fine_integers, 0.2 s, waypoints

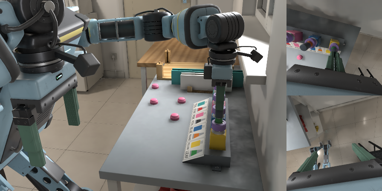R 339 -314 271, 0 0 -100, 0 -100 0, 110. L 611 50 169, 0 -1 -100, -2 -100 1, 4. Base. Camera 581 -667 515, -23 88 -41, 97 23 -5
33935,-31397,27116,-31413,24,-20,11000,61069,4988,16863,31308,-299,11,443,0,0,0

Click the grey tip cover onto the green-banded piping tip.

33932,-31349,27034,-31413,24,2,11000,61069,4988,14663,31318,-382,-21,721,-73,26,3
